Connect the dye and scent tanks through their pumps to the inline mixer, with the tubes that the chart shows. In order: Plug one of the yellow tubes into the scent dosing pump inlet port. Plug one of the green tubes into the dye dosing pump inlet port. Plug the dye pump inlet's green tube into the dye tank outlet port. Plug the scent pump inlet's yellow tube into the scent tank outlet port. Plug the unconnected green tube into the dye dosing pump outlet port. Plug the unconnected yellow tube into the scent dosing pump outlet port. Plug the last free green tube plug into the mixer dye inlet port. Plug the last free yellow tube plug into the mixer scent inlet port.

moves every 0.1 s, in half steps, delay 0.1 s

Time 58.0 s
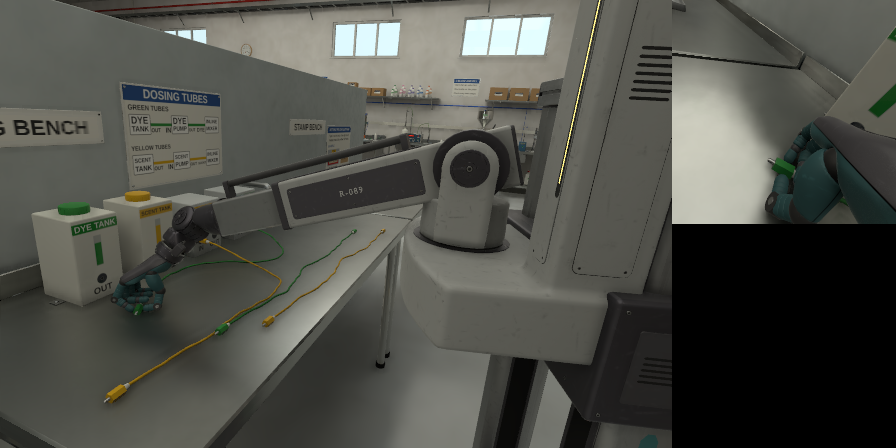C515 R396609440505597475402500480003t517531604i518562605m506536587r491531578l482532570e442554453

Ri500499500
Rt501506498i501494497m500499498r500499498l501500499
Rt501513494i502488492m500498496r500499496l501500497
Rt502518490i504482488m500498496l502499496
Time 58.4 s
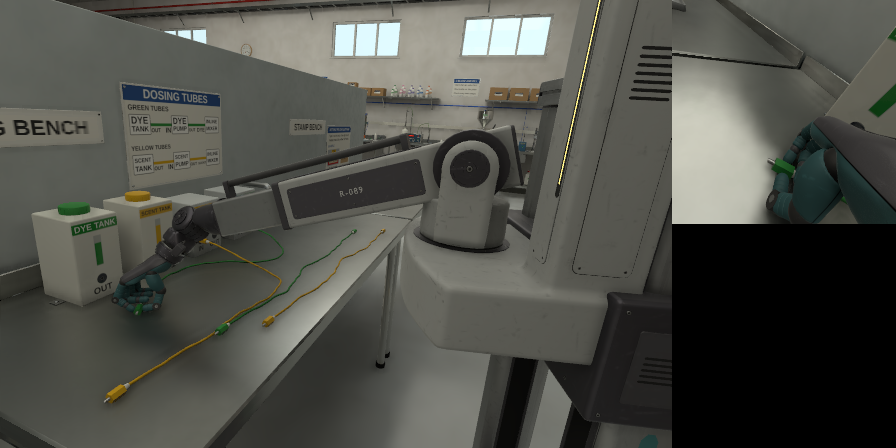C515 R396609440505597475402500480000t518533604i519560604m506536585r492531577l482532569e442554453

Rt502517490m500498496r500499496l502499496
Rt502517491i504484490m500498496r500499496l502500496
Rt502519489i504484489m500498496r500499496l501499496
Rt502517490i503486491m500499496r500499496l501499496
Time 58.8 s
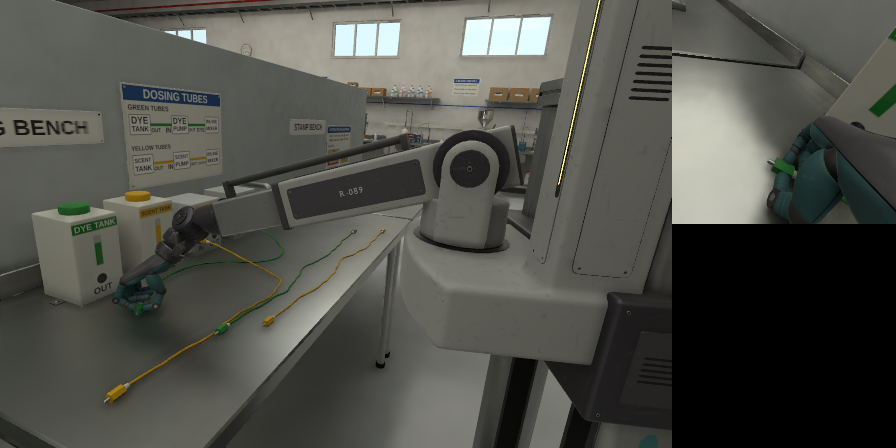C515 R396609440505597475402500480000t518534604i519558603m507533580r492530573l484531563e442554453

Rt502519488i503485490m500499496r500499496l500499496
Rm500499496r500499496
Rm500499496r500499496l500500498
Rt502518487m500499496r500499496l501501498
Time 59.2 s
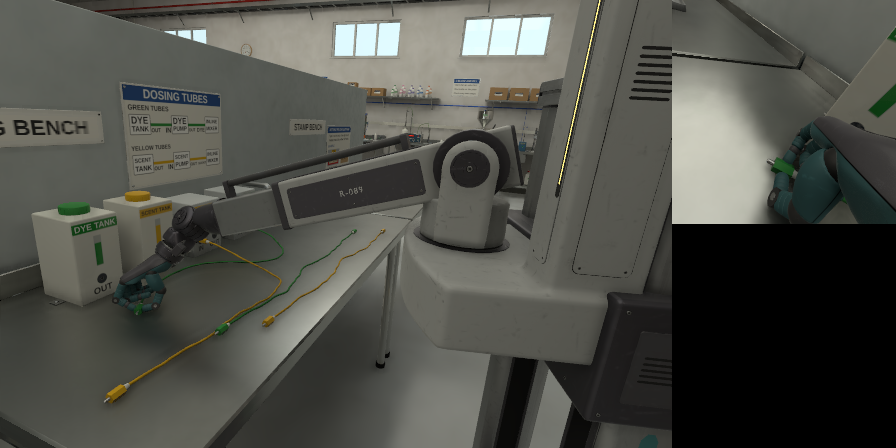C515 R397609440505597475402500480000t518535605i520558603m507532576r492528569l483530559e442554453

hold
Rm500500497r500500496l500501499
R497500500
R497494500
R499484502500502500500t502517487i502486492m500501498r500501497
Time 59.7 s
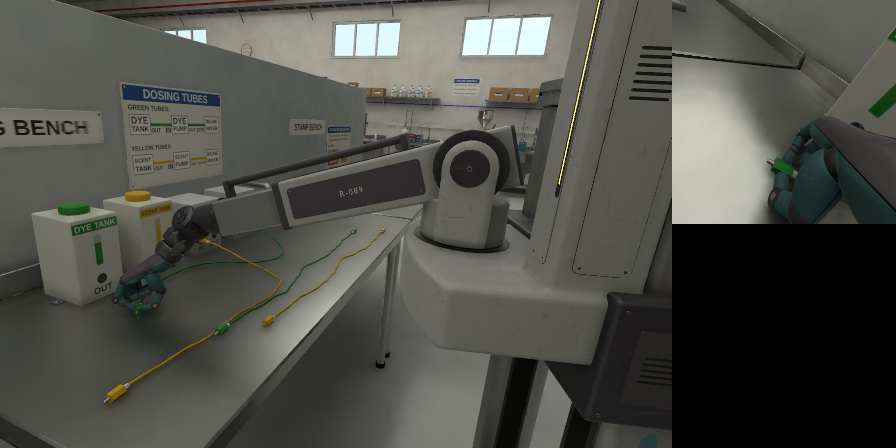C515 R396609440505597475402500480000t518535605i520558603m507532572r492528565l483531557e442553453

R502476501500506500500t502513490i501491496m500500498l501500499
R500478500500514500500t501509492i500494498
R499482502501522498500
R499486502501528498500l500500501
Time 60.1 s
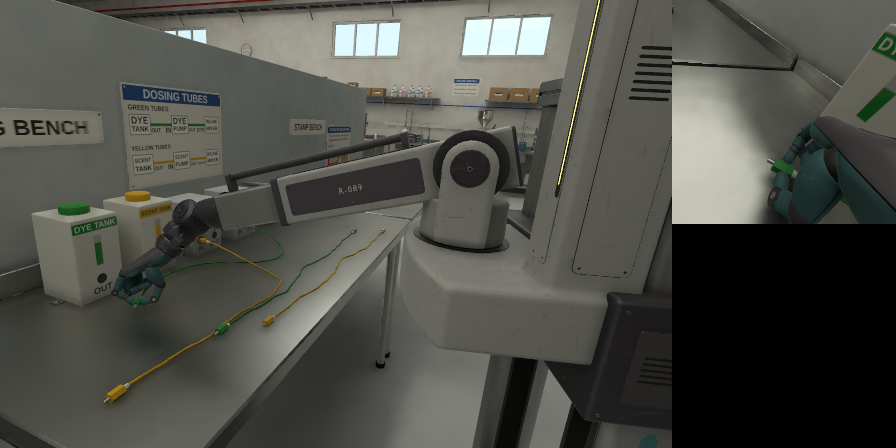C515 R396604440503597474400500490000t518535605i519560604m507532570r492529564l483531556e444549450

R502490501501534498500i502491495m500501500
R502490501501536498500t501510492i502488493
R500490500500538500500t501508494i502490495
R500490500500538500500t501510493i502488493
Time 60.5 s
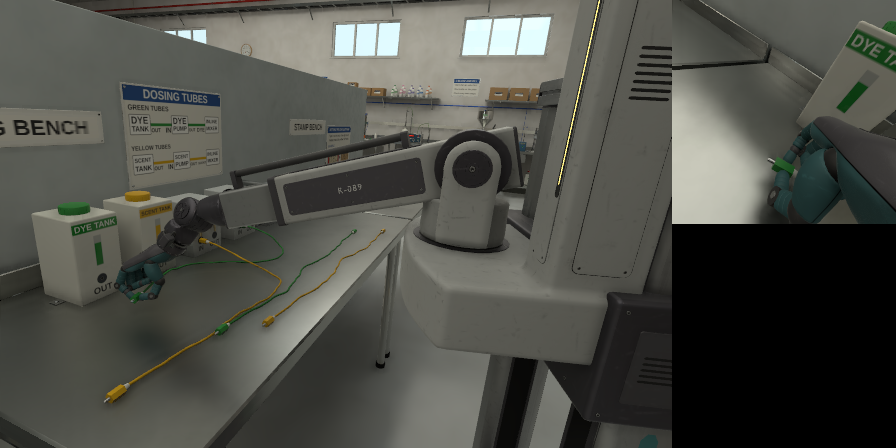C515 R396602440497597475402501518000t518535603i518561605m507533570r492529564l483531556e449546444

R500490500501538498500t501512492i503487492
R500490500501538498500t501514491i503485491
R500490500501536498500t501516490i503484490
R500490500501536498500t502517488i504482488
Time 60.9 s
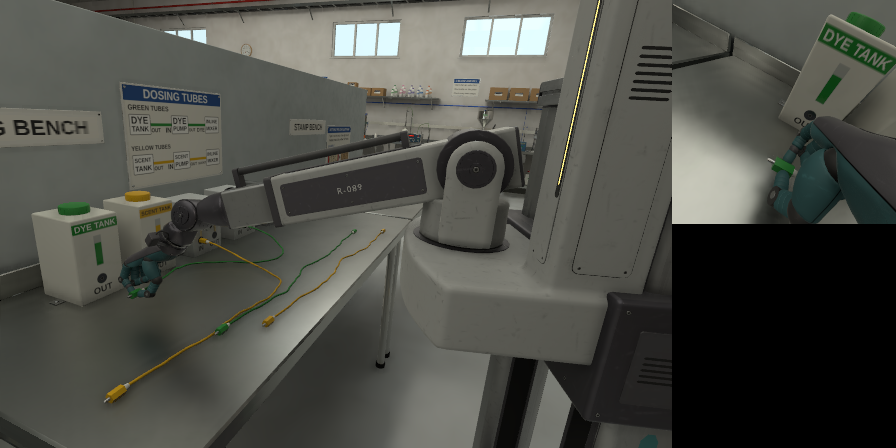C515 R396599440491597477411502545000t518535603i520560604m507533570r492529564l483531556e451544436

R499490502501538498500i503482488
R500490500501538498500
R500490500501538498500i504483489
R499490502500538497500
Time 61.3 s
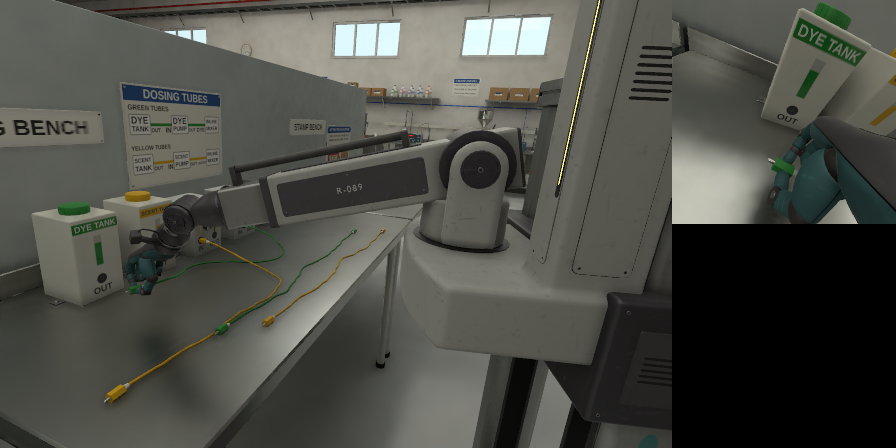C515 R396597440485597481430503571000t518536604i519559604m507533570r492529564l483531556e450542429

R499490502500538497500
R500492500501538498500
R499492502501538498500
R499490502501538498500
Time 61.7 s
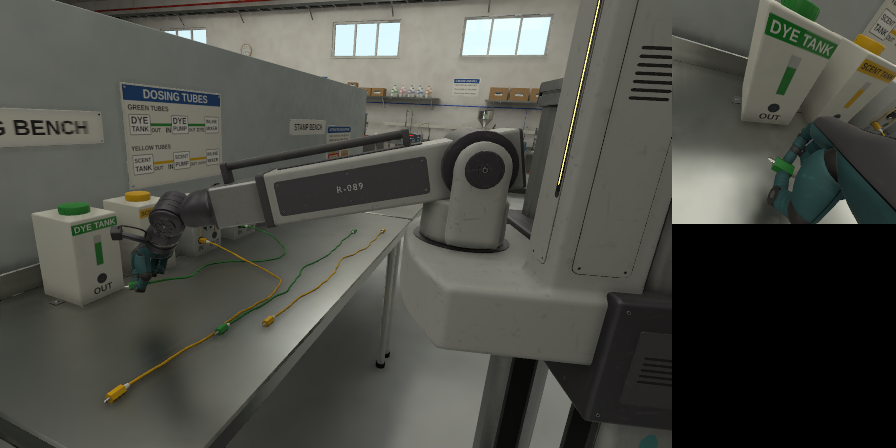C515 R396595441482597486450503587000t519536604i519559604m507533570r492529564l483531556e447540422

R499490502500538497500
R499490502500538497500
R497492503503536497500
R495494503503536497500
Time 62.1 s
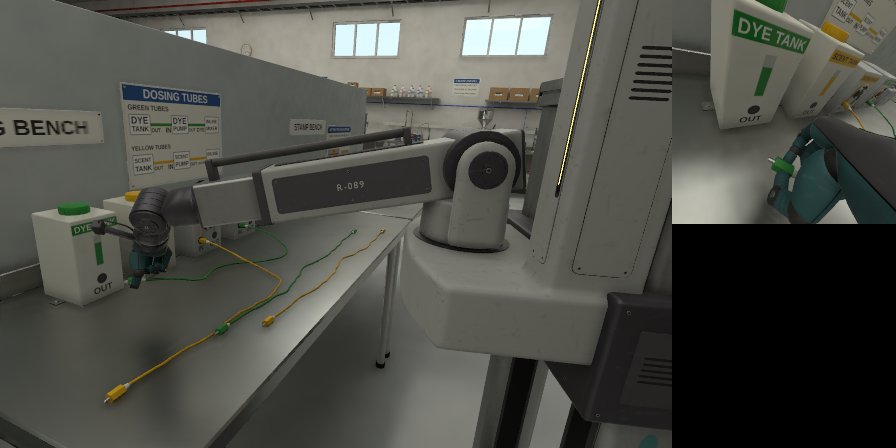C515 R396592441480598492477503597000t519536604i519559604m507533570r492529564l483531556e441538417

R493494505500538497500
R492496506500538497500
R492498506500536497500
R490502505501536498500
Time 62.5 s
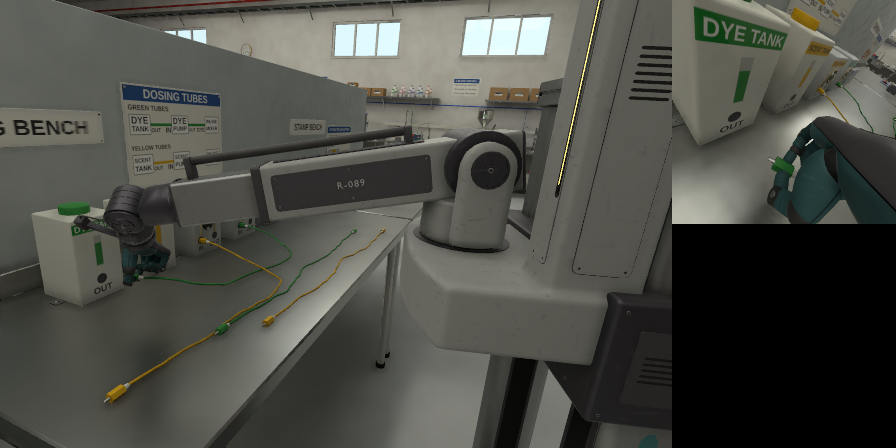C515 R395591443480598499509503600000t519536604i519559604m507533570r492529564l483531556e432537414

R490504505501538498500
R489506507500534497500
R492506506500528497500
R492506506500522497500t501516489i503485491
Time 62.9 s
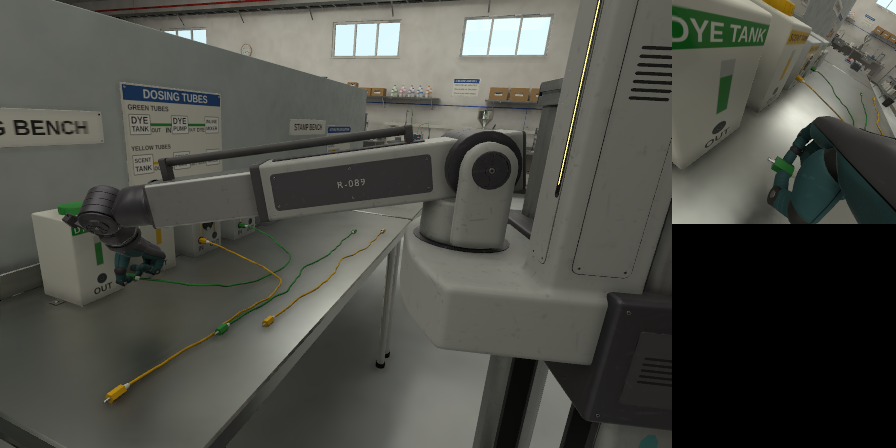C515 R393592444481598504531502595000t519536604i519559604m507533570r492529564l483531556e422538413

R492506506500516500500t500511492i502489495m500500499l501500500
R493506505500510500500t499507494i501493497
Rt500507494i501492496
hold
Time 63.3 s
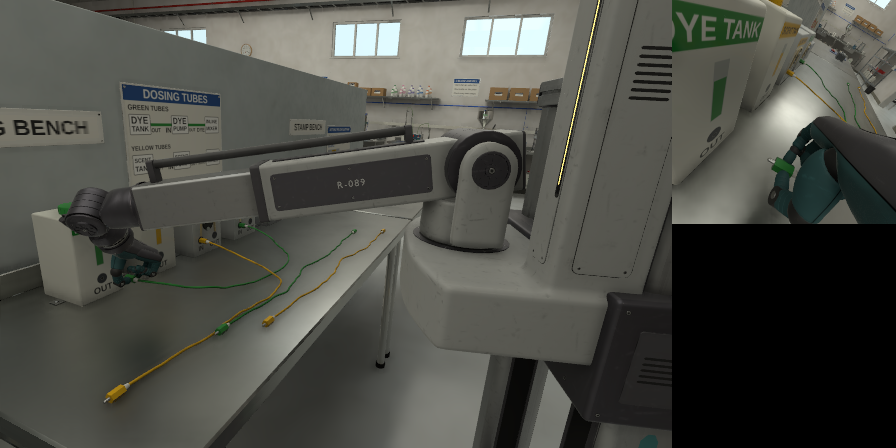C515 R392593444482598506539502592000t518536604i518561605m507533570r492529564l483531556e418539413

R499500502
hold
hold
R488506508
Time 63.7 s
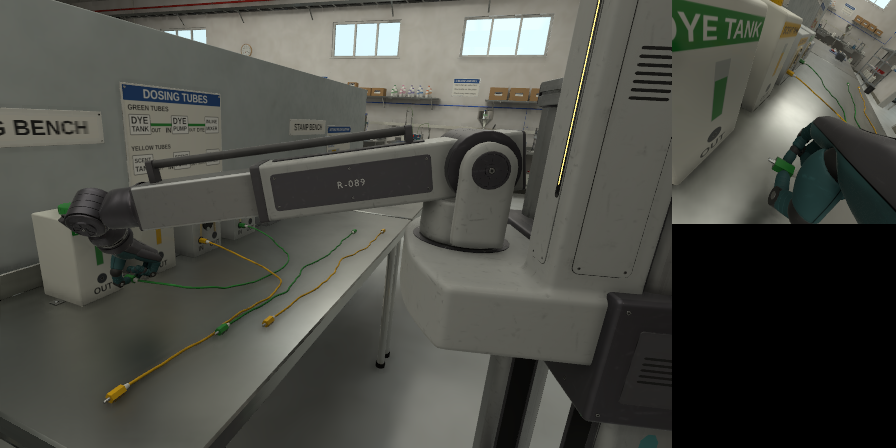C515 R392593444482598506539502592000t518536603i518561605m507533570r492529564l483531556e418539413

R476514513500502500500
R464522517502504501500
R456522521503504503500
R451516521
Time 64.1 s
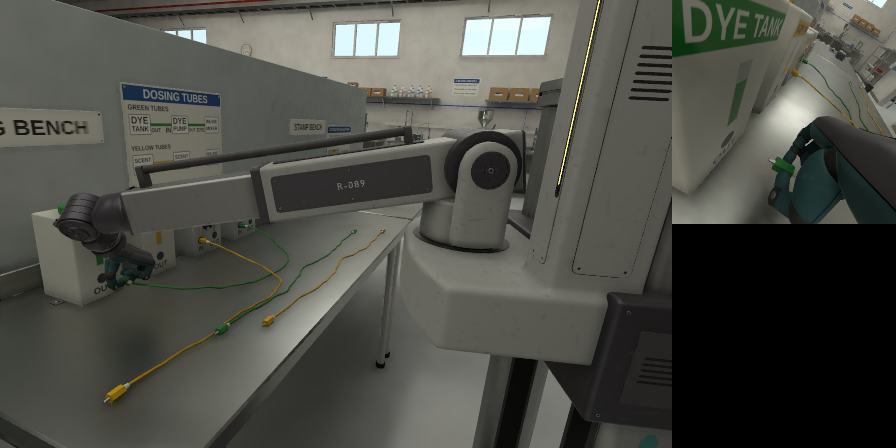C515 R385597448481598507541501591000t518536603i518561605m507532570r492529564l483531556e411543416

R452510520502502501500
R463504516
R474500512
R484498510
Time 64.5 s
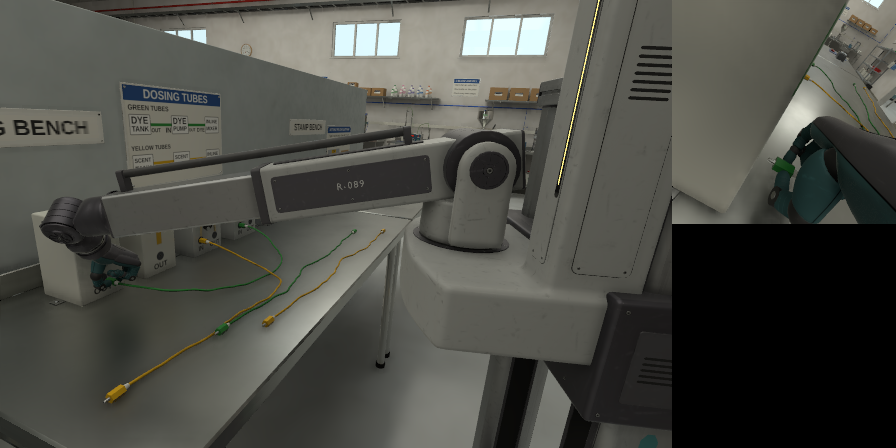C515 R376599452481598508542501591000t518536603i518561605m507532570r492529564l483531556e402545418

R489500507
R490500505
R489500507
R492500504
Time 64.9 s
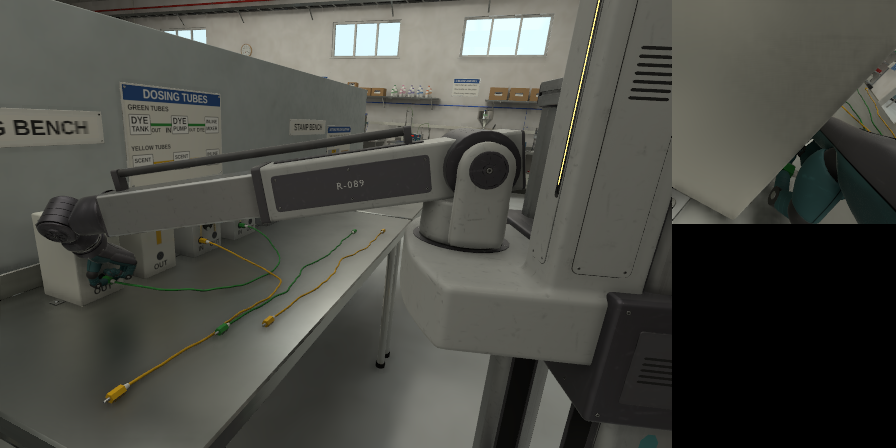C515 R374599453481598508542501591000t517536603i518561605m507532570r492529564l483531556e400545419

Rt501508495i502488493l500500501
Rt502510494i503487492m501500500
Rt502512493i503485491
R496500502500502500500t503515491i504483489l501500501
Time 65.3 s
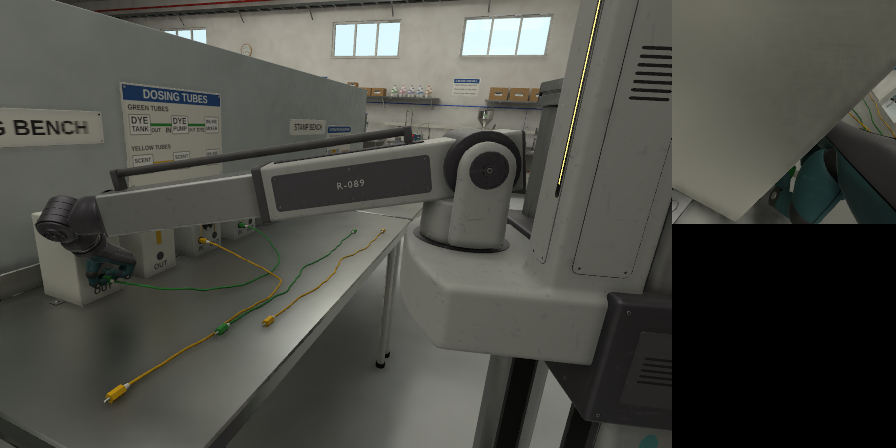C515 R374599453481598508542501591000t517536603i521560605m507533570r492529564l483531556e400545420

R493500502500506500500t503516489i502481487
R489500504500510500500m499500500
R488500505500512500500i504482488
R486500507500512500500
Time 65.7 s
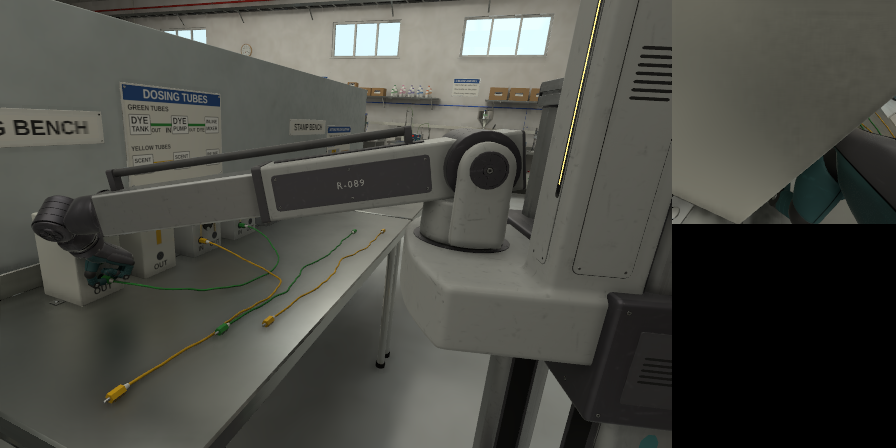C515 R373599453481598510548501588000t516536603i519560604m507532570r492529564l483531556e397545420

R486502507500510500500
R484502507500508500500
R482500509498508499500
R484500507498506499500
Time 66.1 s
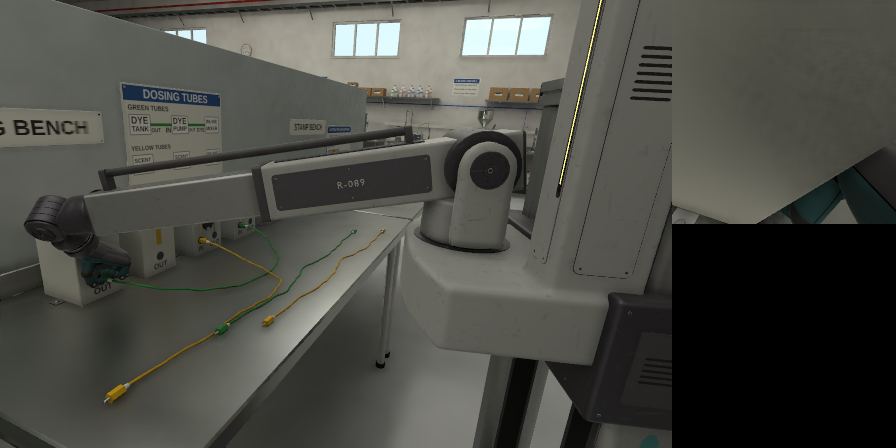C515 R372599454482598511554501584000t515537603i519560604m507532570r492529564l483531556e393545420

R484500507t505516490i504482487
R481502510
R480500512
R500502500500500500500
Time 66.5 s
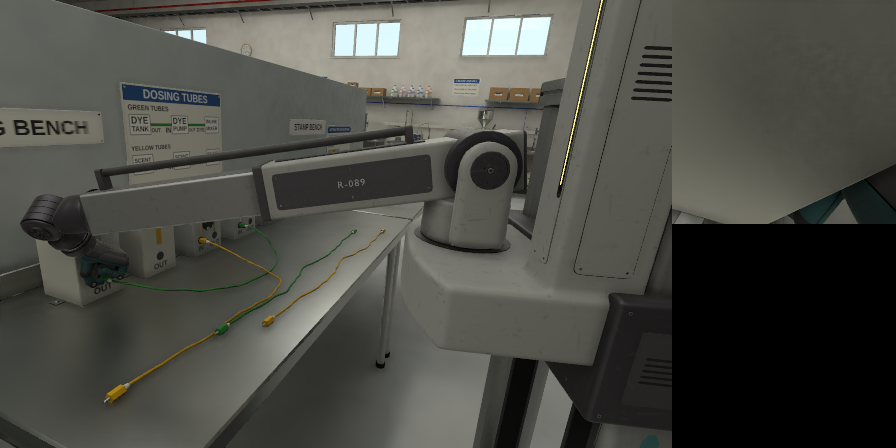C515 R371599454482598511555501583000t512538602i519560605m507532570r492529564l483531556e392546421

R503502500
hold
hold
hold
hold
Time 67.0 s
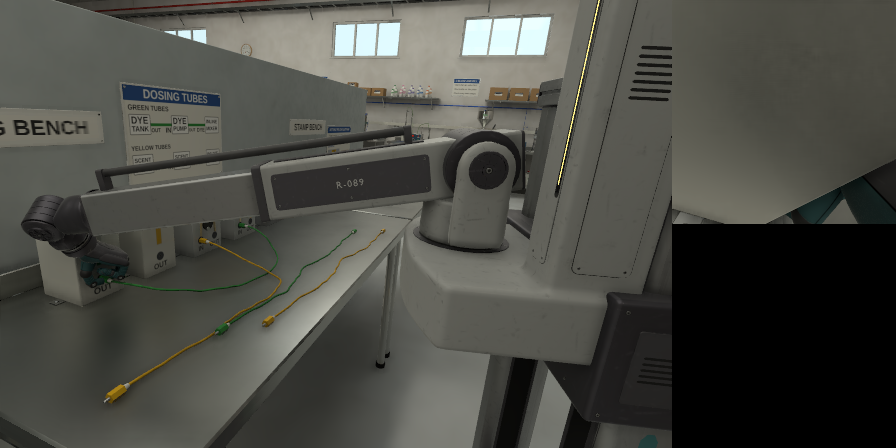C515 R371599454481598511555501583000t514537602i519560605m507532570r492529564l483531556e393546420

R499500502
R502500501
hold
R503500500
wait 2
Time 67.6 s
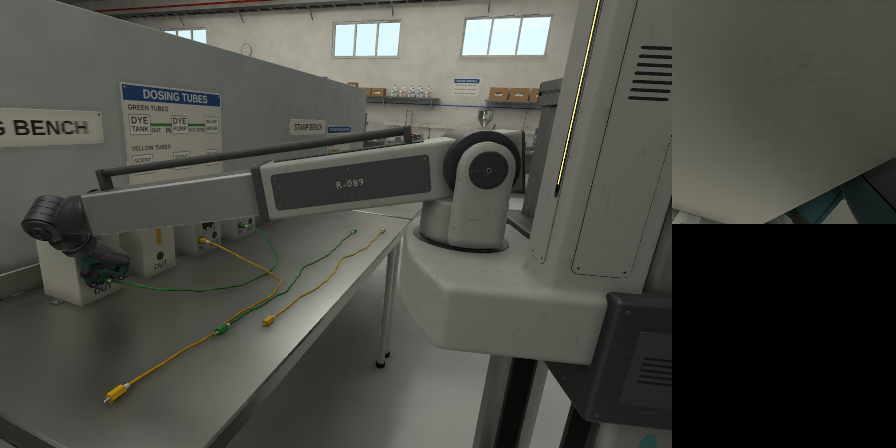C515 R371599454482598511555501583000t514537603i519560605m507532570r492529564l483531556e393545420

Rt504512494i503486491
Rt501504498i501495497r500500499
R502500501t500499500i501500500r500500499l499500500
Ri500501500r499500500l499500500
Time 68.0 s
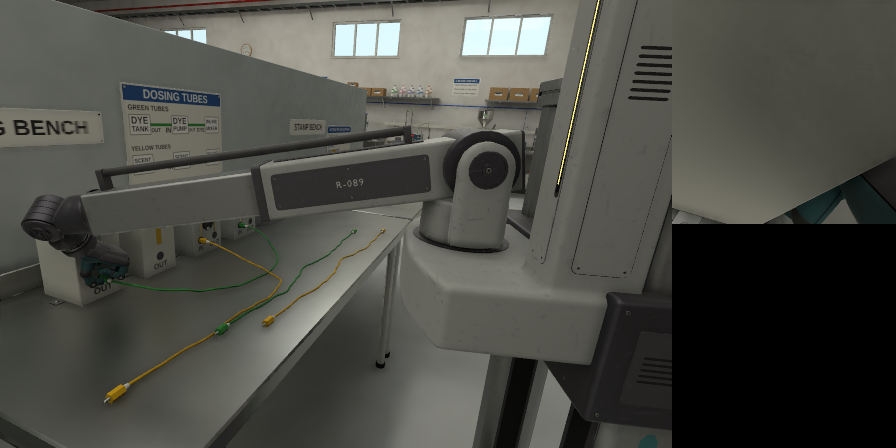C515 R371599453482598511555501583000t514536603i519561605m507532570r493529564l483531556e393545420

Rt501499500r499500500l501500500
Rt501499500i500501500r500500501l501500500
Rt500497500i500502500r501500500
Rt501492500i500506500m500500505r500500503l500500502
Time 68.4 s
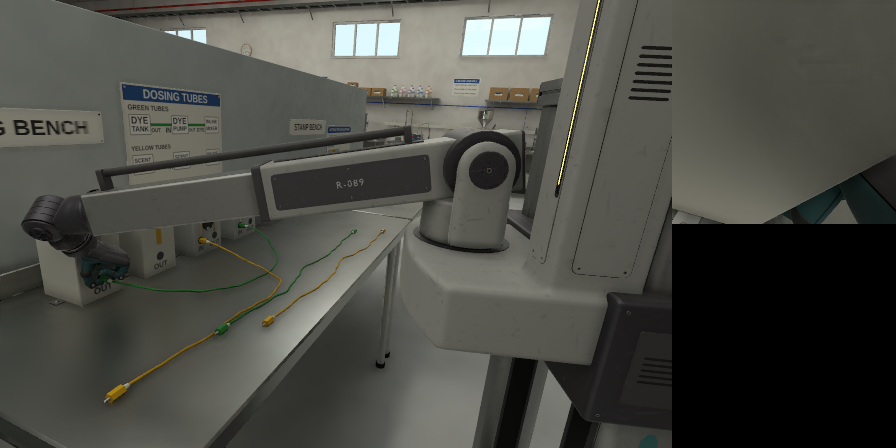C515 R372599453482598511555501583000t514535603i519563605m507532570r492529564l483531556e393545420

Rt501490500i499508500m500501511r499501506l500500509
Rt502492501m500502511l500500507
Rt502497501i499503500m500502510l500501509
Ri499500500m500503507r500500505
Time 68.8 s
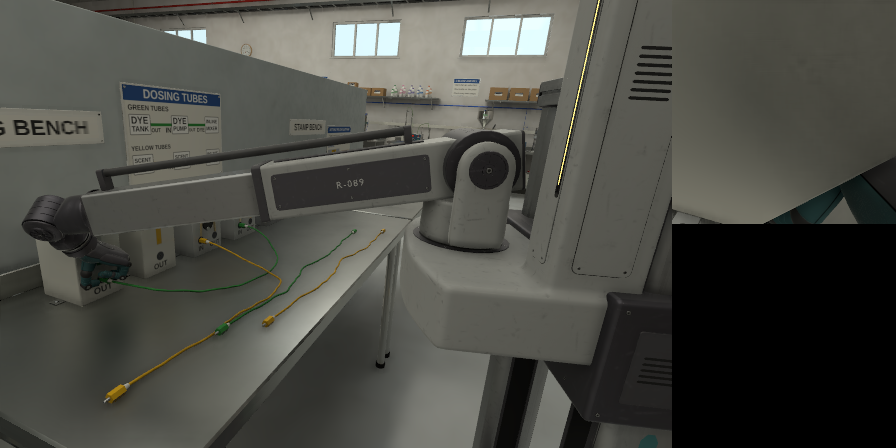C515 R372599454482598511555501583012t516525604i518570605m507534581r492530571l482531563e393545420

Rt502500500m500502505r500500505
Rt502500500r500500504l500502504
Rm499501502r500501503l500501502
R502498501m499501502l500501502
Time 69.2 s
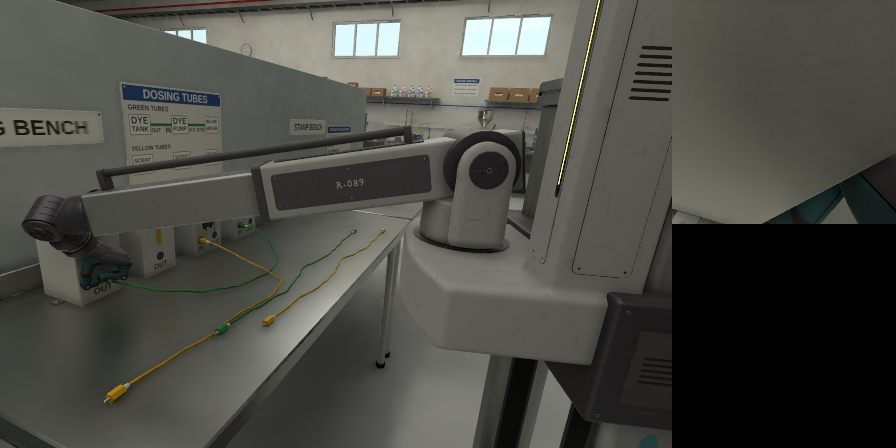C515 R372599453482598511555501583012t516526604i517570605m507536585r492530576l482532568e393545420

R503494500t502500500l500500502
R507486498r500501501l500500502
R512478495
R526472491
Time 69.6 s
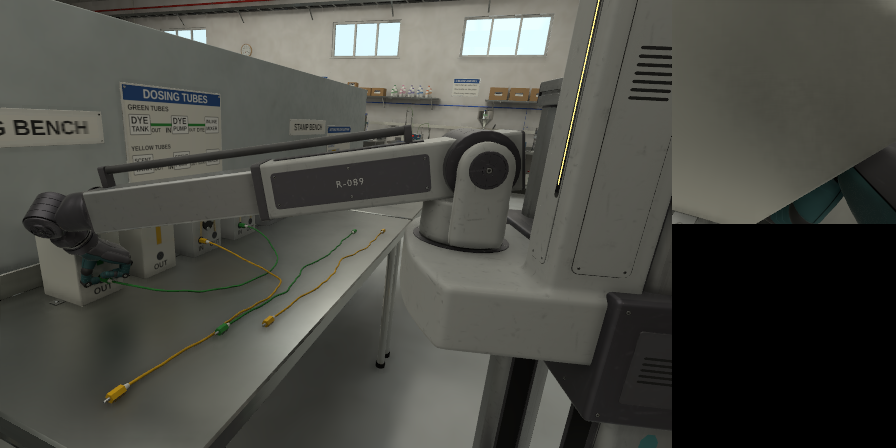C515 R373596453482598511555501583013t518525604i517570605m506536587r492531578l482532570e395543420

R540466484t499500500
R560462470500492500500
R573462454500484500500
R565468445500474500500
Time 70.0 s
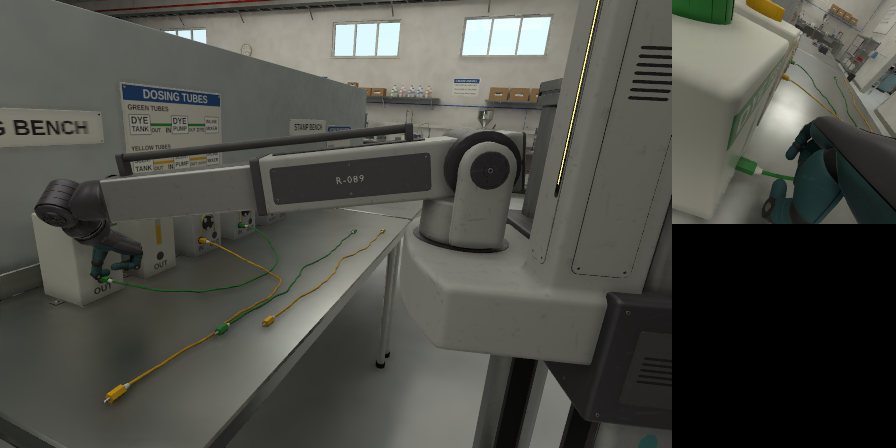C515 R386588446480598510550501587012t518526604i517570605m506536587r492531578l482532570e410535413

R545472444500468500500
R529476441498464499500
R522478440498462499500
R519484437499462502500
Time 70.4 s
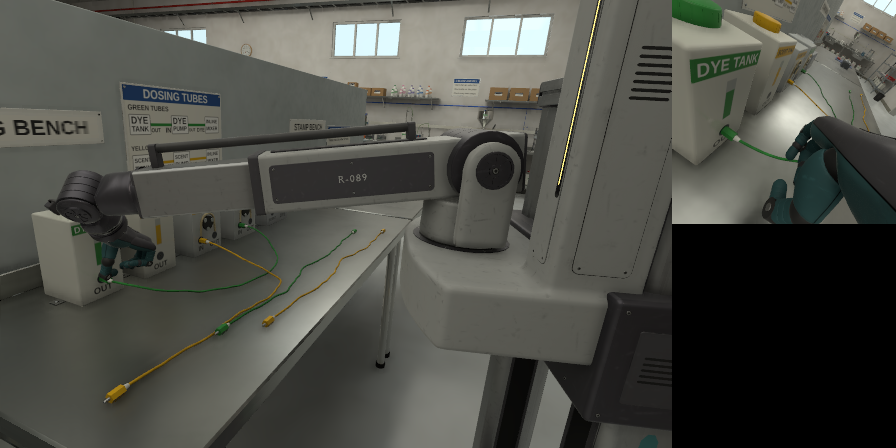C515 R394582432479598505525501597012t517526604i517570605m506536587r492531578l482532570e426530403

R518488436499464502500
R516492438499464502500
R515496436499462502500
R516498435499462502500
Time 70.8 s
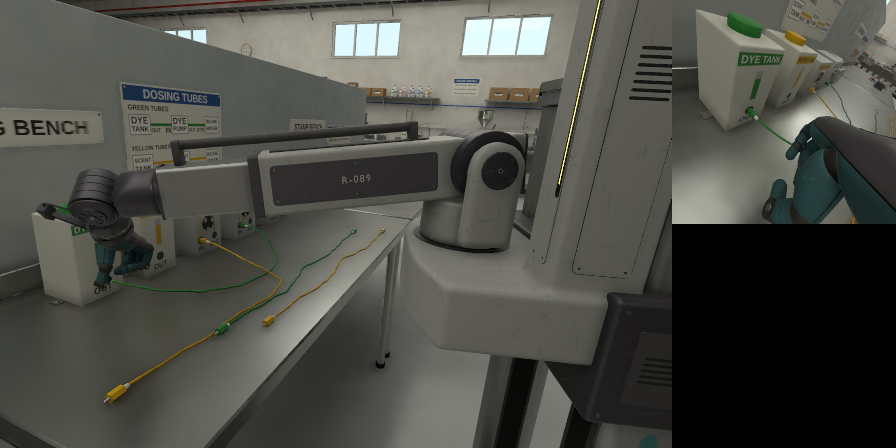C515 R397580417477597498496501600012t517526604i517570605m506536587r492531578l482532570e438528393

R516498435499464502500
R513498435499464502500
R512500434499462502500
R513502435499462502500
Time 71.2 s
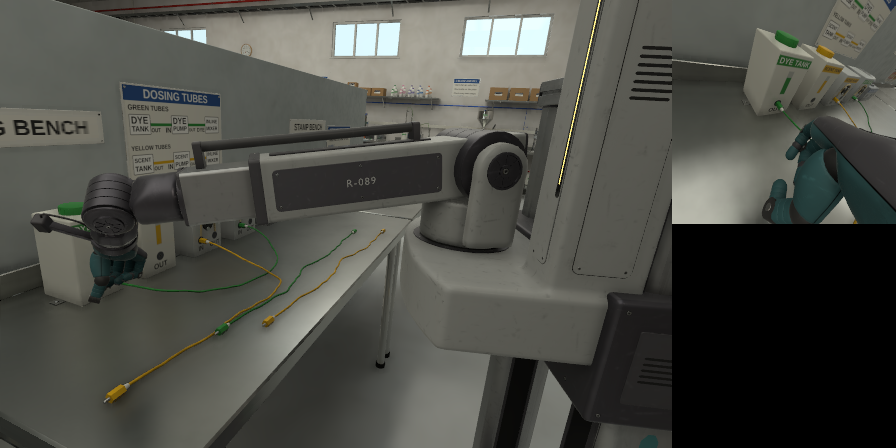C515 R400580402478597492468501595012t517526604i517570605m506536587r492531578l482532570e448528386

R513502435497462500500
R512504437497462500500
R512506437499464502500
R512510437499464502500
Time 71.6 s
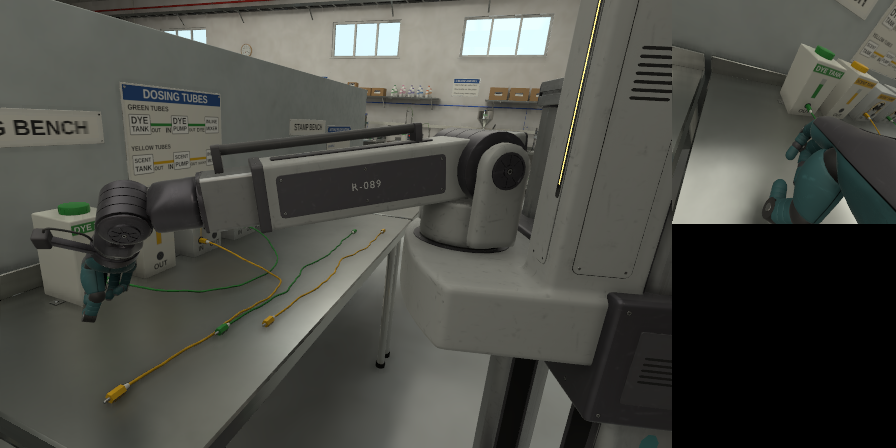C515 R404581386480597485442501582012t517526604i517570605m506536587r492531578l482532570e456529380

R512514437499462502500
R512518437497462500500
R511522438497462500500
R511526438499462502500
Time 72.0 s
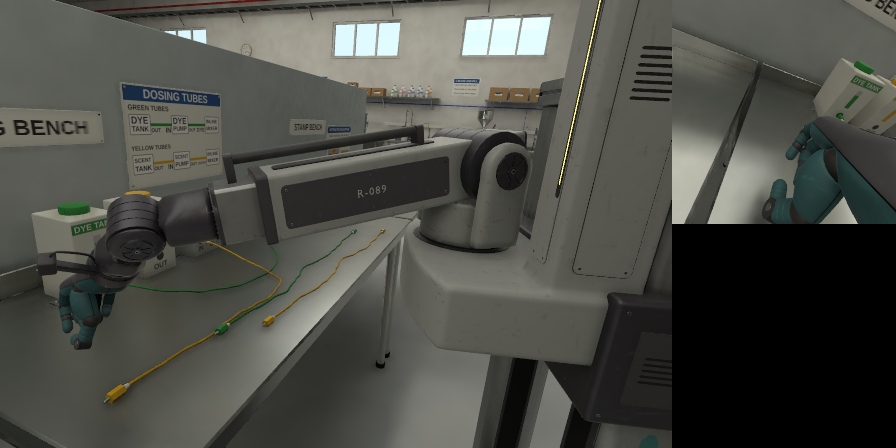C515 R406585371485597480421501562012t517526604i517570605m506536587r492531578l482532570e461532375

R511532441499464502500
R510534445497470500500
R509536450497478500500
R507532461498488499500
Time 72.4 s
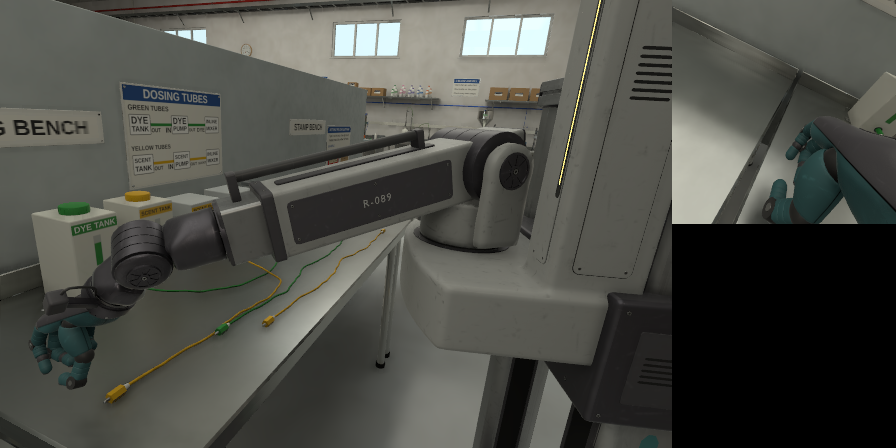C515 R409592358489597477409500542012t517526604i517570605m506536587r492531578l482532570e464538371

R504524474498494499500
R501512490
hold
R499500502
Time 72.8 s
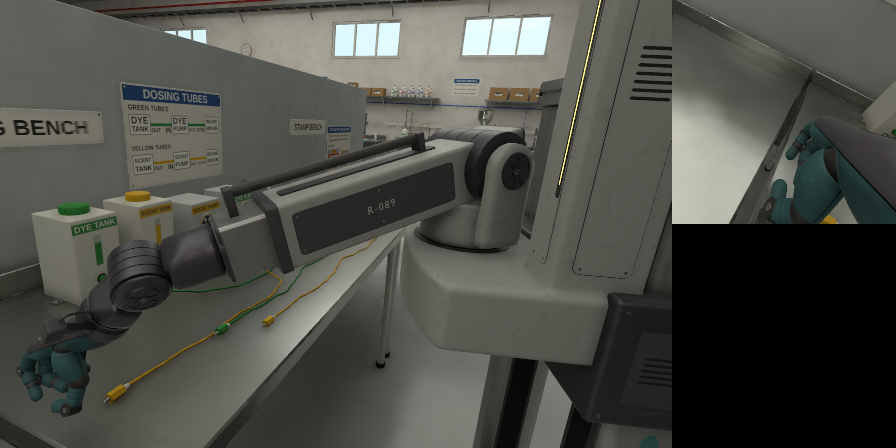C515 R410595355490597476408500540012t517526604i517570605m506536587r492531578l482532570e464541368

hold
B500499500
B497492500
B493480500
B488467500
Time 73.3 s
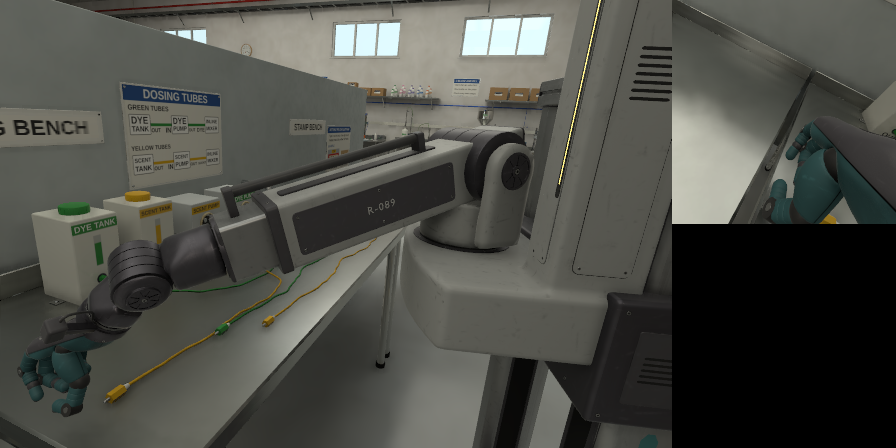C515 R411596356490597476408501540012t517526604i517570605m506536587r492531578l482532570e466541373

B485458499
B484454499
B485456500
B488463500
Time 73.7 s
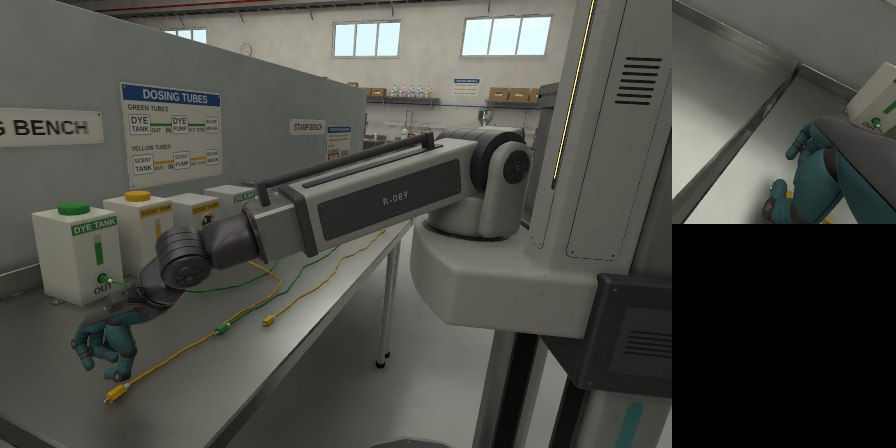C515 R420595375490597476408501540012t517526604i517570605m506536587r492531578l482532570e475541391

B491474500
B495488500
hold
hold
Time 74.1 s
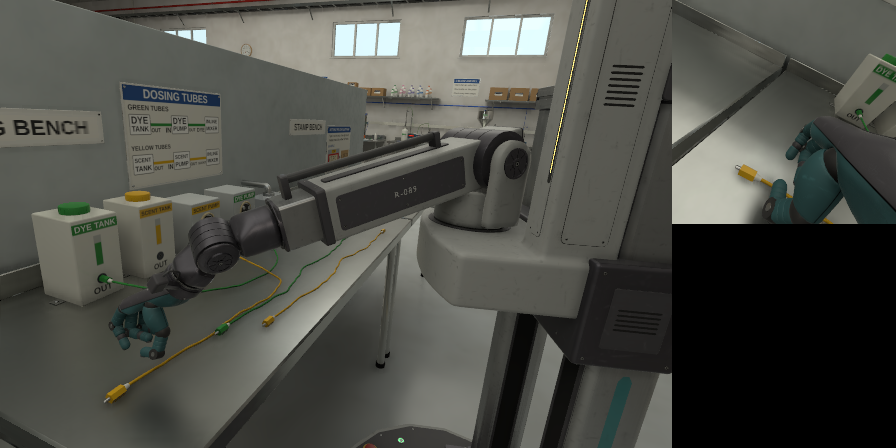C515 R424595384490596476408500540012t517526604i517570605m506536587r492531578l482532570e478541397

hold
hold
hold
hold
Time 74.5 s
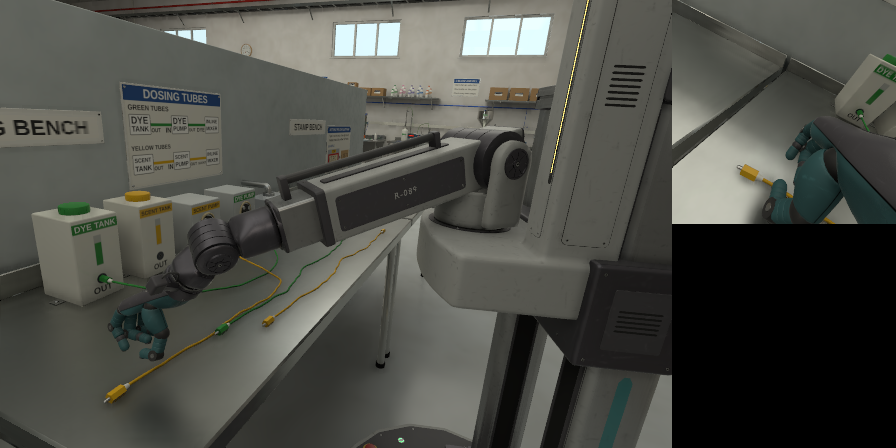C515 R424595384490597476408500540012t517526604i517570605m506536587r492531578l482532570e478541397

R494508492
R490518484500498500500
R487526476500496500500
R485532471500496500500
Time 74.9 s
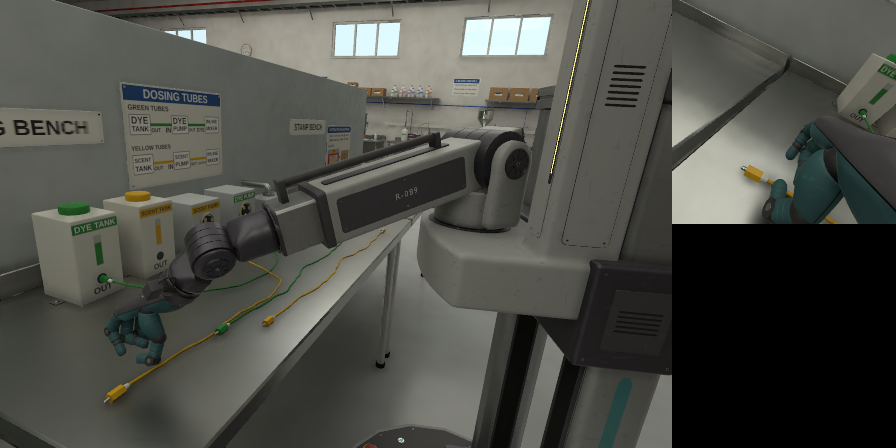C515 R422598381490597476408500539012t517526604i517570605m506536587r492531578l482532570e476544394

R488538474500496500500
R491538482
R495534493500498500500
R497524500
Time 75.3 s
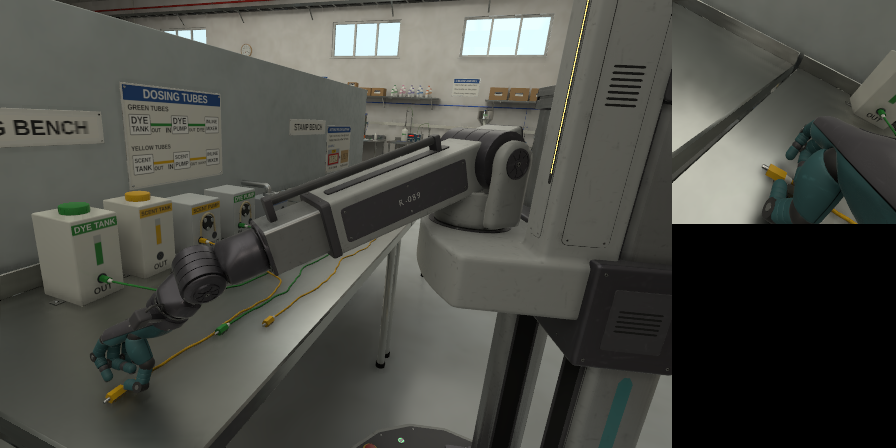C515 R420606375491597476407500537012t517526604i517570605m506536587r492531578l482532570e473551391

R499516502
R499510502
R499504502
hold
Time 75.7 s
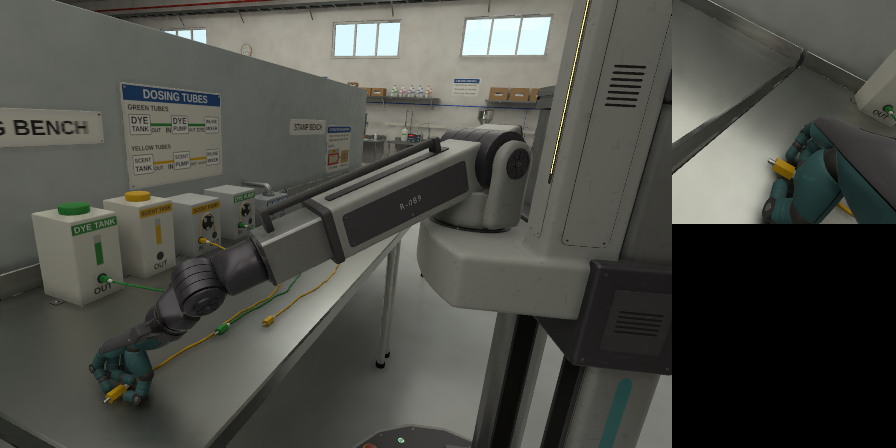C515 R420609375491597476407500536012t517526604i517570605m506536587r492531578l482532570e473553391

hold
Rt500504500i500497500
Rt500505500i500496500
hold
Rt500503500i500496500
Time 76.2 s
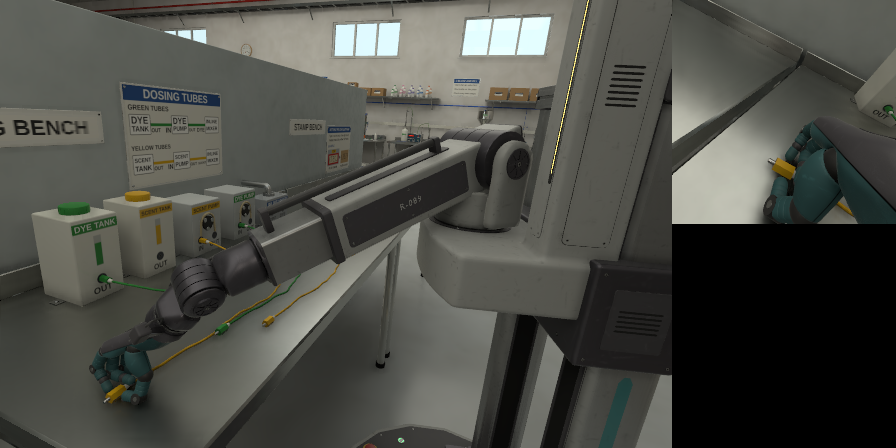C515 R420609375491597476407500536007t518529604i518567605m506536587r492531578l482532570e473553391

Ri501496500
Ri501496500
Rt500502500i501496500
Rt500503500i500496499
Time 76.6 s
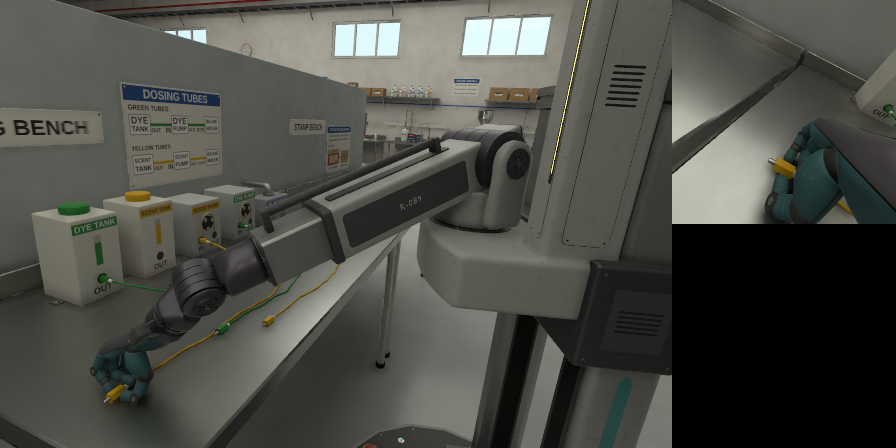C515 R420609375491597476407500536003t518531604i519562604m506536587r492531578l482532570e473553390

R499502502t500503500i500495499
Rt500502499i500497498m500500499
Rt501509495i502490494m501499496r500499496l501500497
Rt502516491i504485489m501498496l502499496
Rt502517491i504483489m500498496r500499496
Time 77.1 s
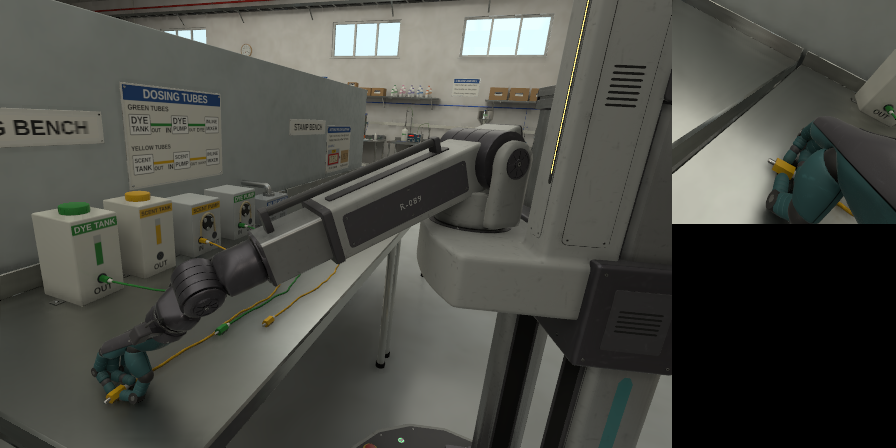C515 R420610375491597476407500536000t518534603i519560604m506536585r492531577l482532569e473553390

Rt501514494i503486492m500498496r500499496l502500496
Rt500510496i502490495m500498496r500499496l501499496
Rt501512494i503488493m500499496r500499496
Rt501514492i503486491m500499496r500499496l501499496
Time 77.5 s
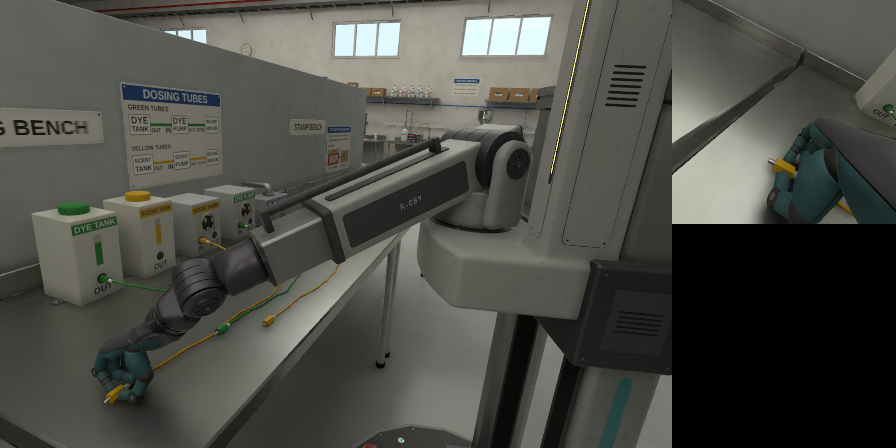C515 R420609375491597476407500536000t518535603i519560604m507533580r492530572l483531563e473553390

Rt501515491i503484490m500499496r500499496l501500496
Rm500499496r500499496
Rt501511494i503487493m500499496r500499496
Rt500510494i501488493m500500497r500500497
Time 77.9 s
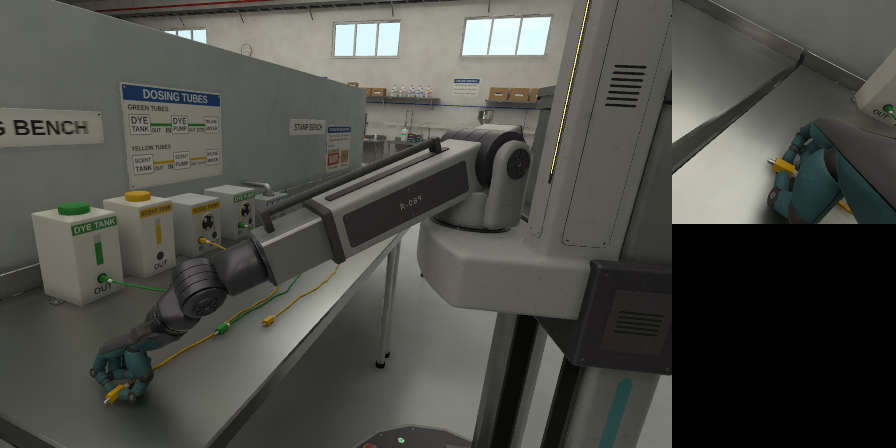C515 R420609375491597476407500536000t518535603i519560604m507532575r492528568l484531559e473553390

Rm500501499l500500501
R497500503t500506496i502491495m500501501r499501499l500500502
R499494504t500503498i501494497m500501503r499501501l500501504
R498482506t500501499i501496498m500501505r499501502l500501505
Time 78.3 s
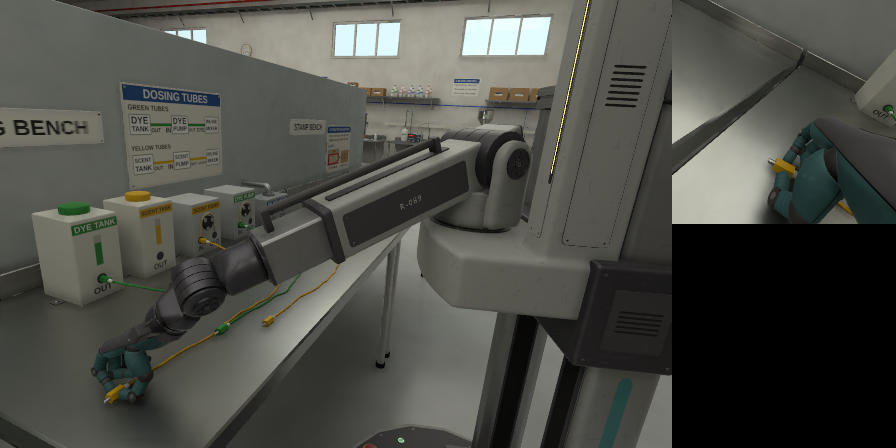C515 R420609375491597476407500536000t518535604i519559603m507533574r492529568l483531560e473552391

R495468509t500502498m500501505r500501503l500501505
R489456522500506500500t500503497i501496498
R482446537500514500500t500506497i501494498m500500501r500500499l501500501
R476448550498522499500t500506496i501493497m500499497r500499496l501500499
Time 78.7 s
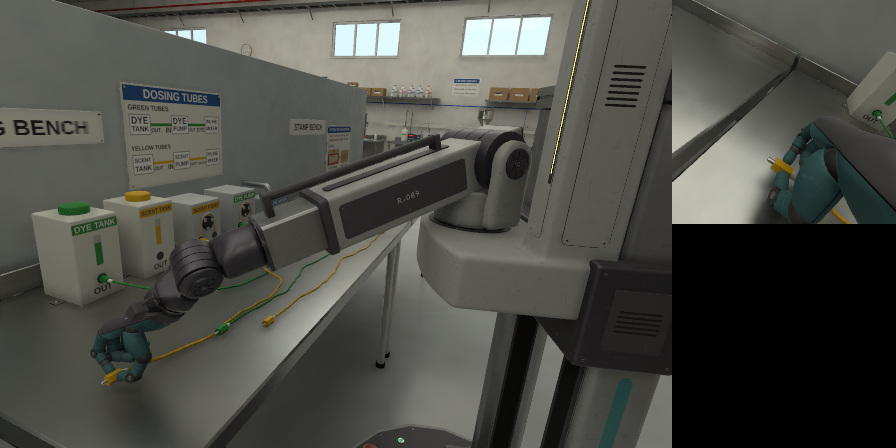C515 R418599380490597477409500541000t518535604i519559604m507534579r492530571l483531563e472544393

R469454561500532497500t500507496i501492497m500499496l501500498
R466460568501536498500t500508495i501492496r500499496
R465468572501536498500t500509494r500500497
R466474577501538498500t500510493i502491495
